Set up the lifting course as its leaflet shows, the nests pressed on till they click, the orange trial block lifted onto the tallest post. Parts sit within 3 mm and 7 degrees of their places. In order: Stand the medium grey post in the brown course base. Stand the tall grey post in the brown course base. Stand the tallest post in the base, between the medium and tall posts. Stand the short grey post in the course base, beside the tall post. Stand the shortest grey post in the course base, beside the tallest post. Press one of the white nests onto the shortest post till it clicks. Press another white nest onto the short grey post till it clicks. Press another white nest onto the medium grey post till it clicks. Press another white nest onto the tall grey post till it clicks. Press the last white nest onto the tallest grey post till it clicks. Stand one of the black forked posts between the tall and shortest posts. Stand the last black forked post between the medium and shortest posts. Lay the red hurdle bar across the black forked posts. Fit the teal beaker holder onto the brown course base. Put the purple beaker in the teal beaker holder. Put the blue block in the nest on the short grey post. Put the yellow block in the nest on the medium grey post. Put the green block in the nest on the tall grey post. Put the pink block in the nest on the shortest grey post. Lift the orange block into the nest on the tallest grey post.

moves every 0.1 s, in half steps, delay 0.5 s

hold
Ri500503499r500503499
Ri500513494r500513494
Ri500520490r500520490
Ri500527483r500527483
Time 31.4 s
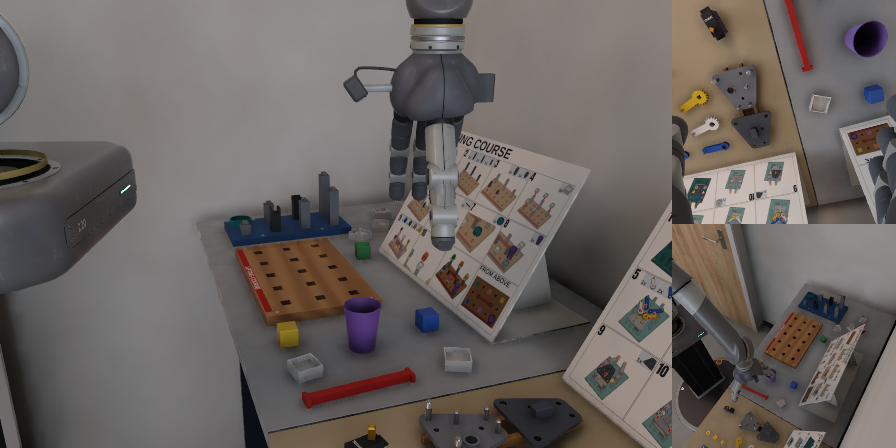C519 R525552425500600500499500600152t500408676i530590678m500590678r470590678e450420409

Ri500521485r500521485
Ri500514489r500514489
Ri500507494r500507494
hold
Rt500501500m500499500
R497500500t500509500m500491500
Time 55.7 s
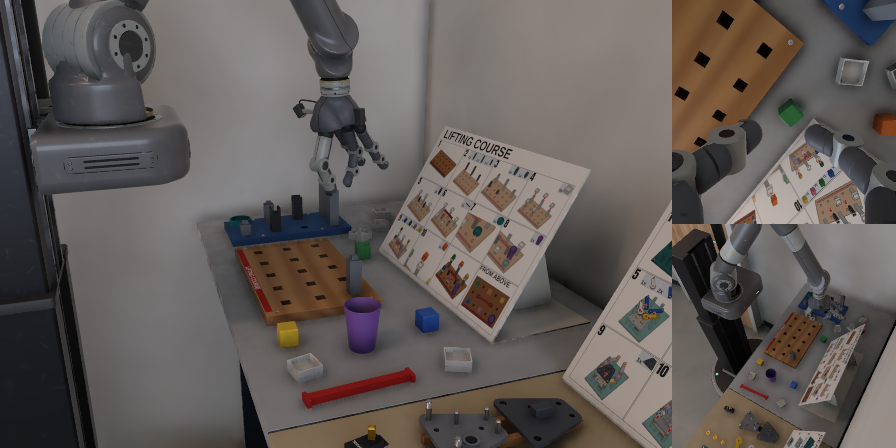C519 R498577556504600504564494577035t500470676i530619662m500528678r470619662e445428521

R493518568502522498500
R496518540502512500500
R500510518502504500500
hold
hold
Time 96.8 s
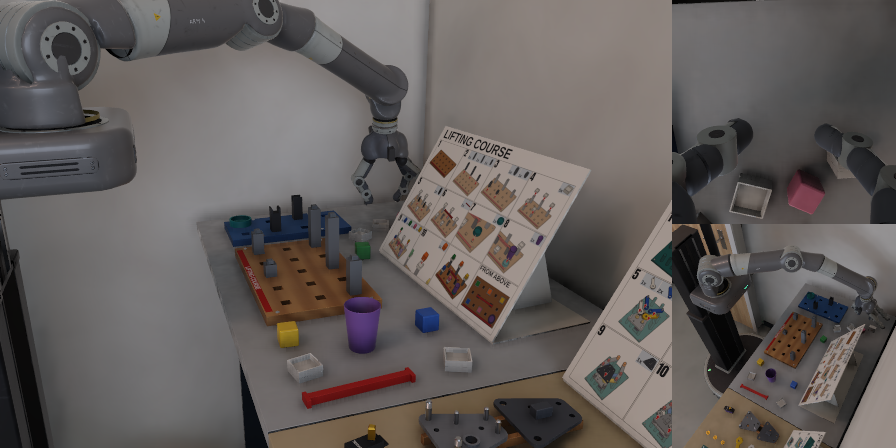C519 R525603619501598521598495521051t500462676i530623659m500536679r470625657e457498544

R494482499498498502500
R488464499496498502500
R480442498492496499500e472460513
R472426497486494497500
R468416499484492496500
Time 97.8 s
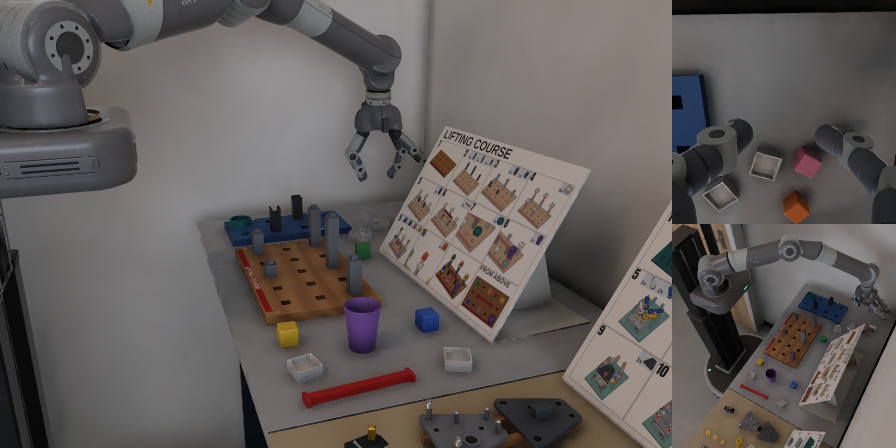C519 R520587619501599513597496525051t500462676i530623659m500536678r470625657e451487546

R490482497
R496494498
hold
hold
hold
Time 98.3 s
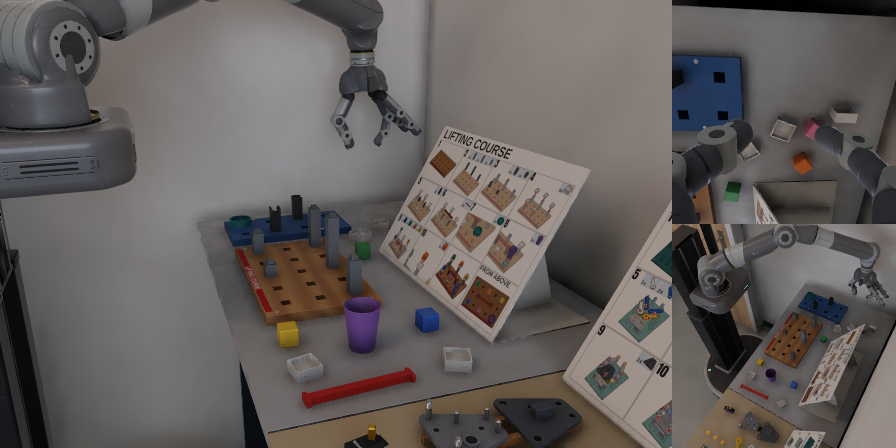C519 R512567618503600502595496531051t500462676i530623659m500536678r470625657e443476548

Rt500492503i500498501m500508502r500495504
Rt500474506i500490508m500525505r500485512
R500500500t500457503i500478514m500537503r500474517
Rt500454498i500475514m500544498r500472517
Rt500469495i500482508r500480510
Rt500483495m500517496
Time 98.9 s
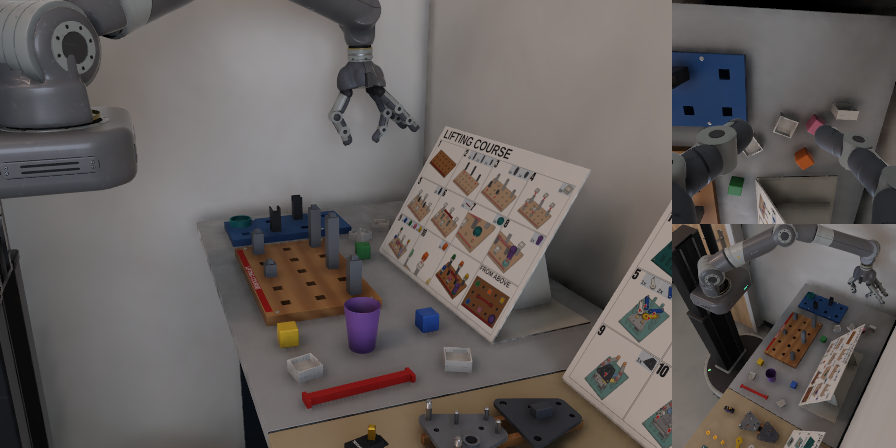C519 R511566617503600501595497531051t500462676i530623659m500536678r470625657e441474548

hold
hold
Ri500501500 B501500500
B510500500
B525500500
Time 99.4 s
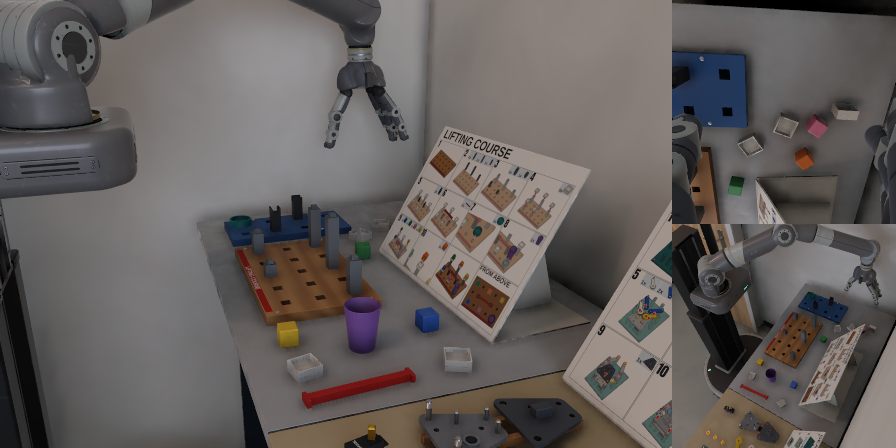C519 R511566617503600501595497531148t500414679i530592679m500585680r470595677e441474548

B539500500
B545500500
B544500500
B535500500
B520500500
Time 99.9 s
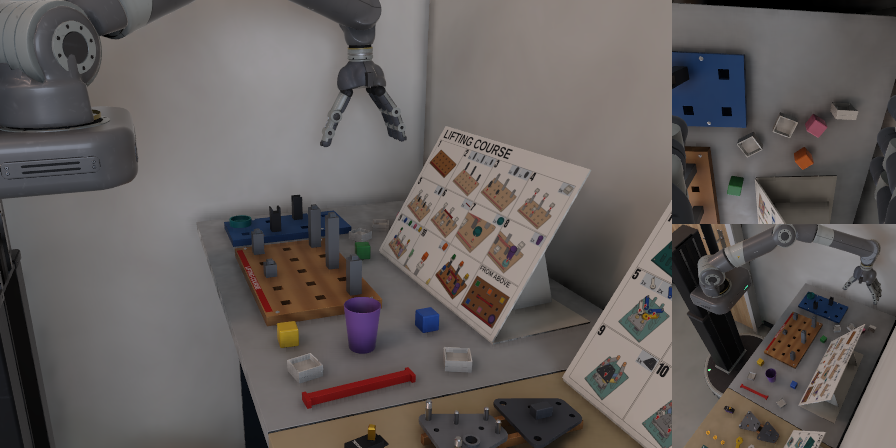C519 R512565618503600501595496531152t500407676i530591678m500590678r470591678e443474549

hold
hold
hold
hold
hold
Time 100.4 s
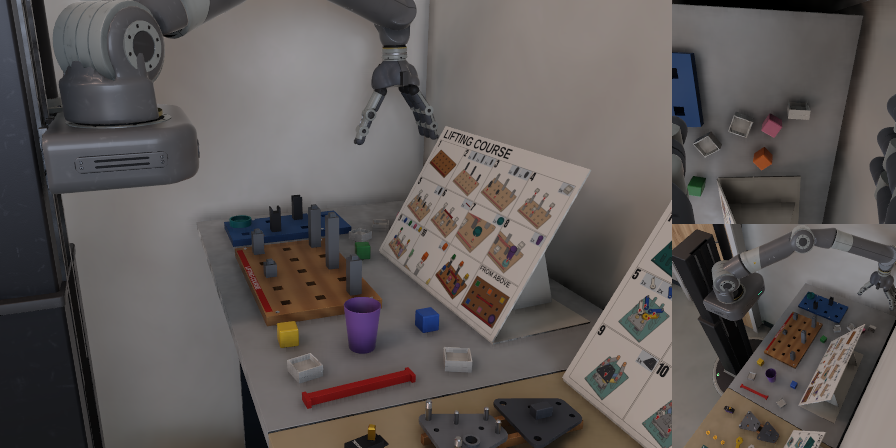C519 R534566625503600501595497532152t500407676i530591678m500591678r470591678e463474556

hold
hold
hold
Rt500501500i500499500m500499500r500498501
R500504498t500509500i500490500m500491500r500490501
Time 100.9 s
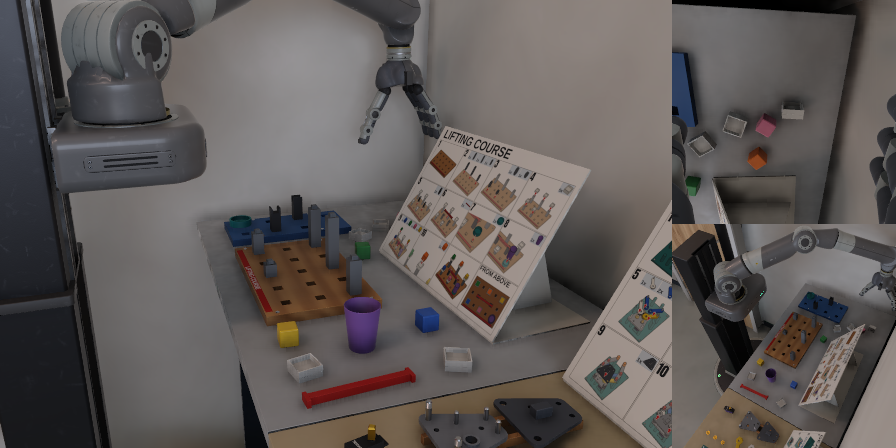C519 R535566626503600501595497531152t500407676i530591678m500591678r470591678e465474556

R502510496t500512500i500488500m500488500r500487500
R505516494t500511499i500490499m500489499r500489499
R507518493t500508499i500490499m500490499r500490499
R507520493t500507500i500489500m500489500r500489500
R507524493t500506500i500489500m500488500r500488500
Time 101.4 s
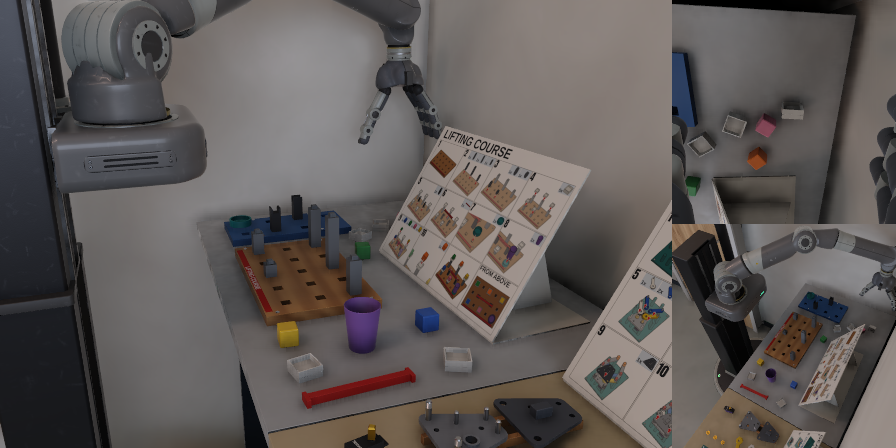C519 R535566626503600501595497531152t500407676i530591678m500590678r470591678e465474556

R509530491t500507500i500488500m500488500r500488500
R509532489t500508500i500489500m500488500r500488500
R509532489500502498500t500508499i500488500m500488500r500488500
R509532489t500509499i500488500m500488500r500488500
R511534491t500509500i500488500m500488500r500488500
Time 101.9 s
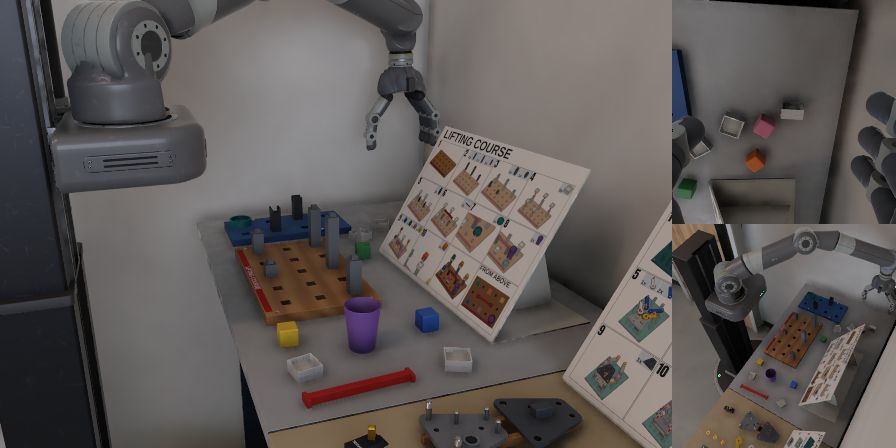C519 R536570624503600501595497532126t500423676i530572678m500572678r470571678e466476556

R511536489t500510500i500488500m500488500r500488500
R511534489t500511500i500488500m500488500r500488500
R511532489t500511500i500488500m500488500r500489500
R511534489t500511500i500495500m500495500r500495500
R509536491502502498500t500512500i500495500m500496500r500496500
